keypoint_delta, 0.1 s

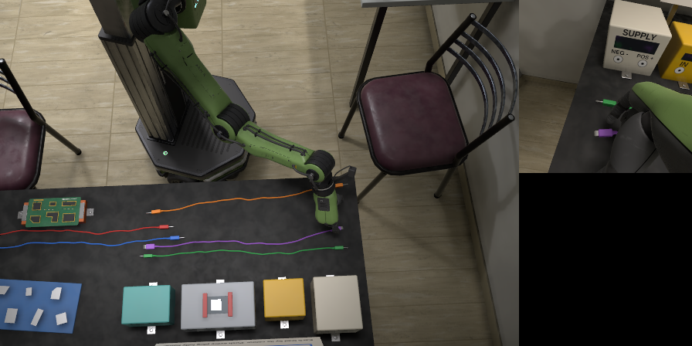R 207 1424 437, 39 91 14, -15 22 -96, 51, tips 15 2 124, 16 92 125, 6 44 74, -10 40 66. Base. Camera 1471, -2 93 37, 100 2 0

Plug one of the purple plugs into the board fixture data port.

R499498493495505486502496505t500507494i500487484m500500500r500500500 B500500500
